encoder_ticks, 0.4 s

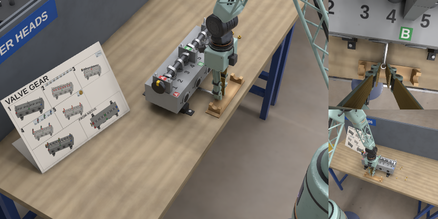R joints 17 34 128 -3 21 -14, 574 -174 37, -6 0 -100, 0 -100 0, 17. Torso joints 120. Camera 59 1106 1438, 35 -58 -74, -86 -51 0
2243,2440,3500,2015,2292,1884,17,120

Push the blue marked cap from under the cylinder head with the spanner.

2237,2451,3465,2019,2309,1885,0,120
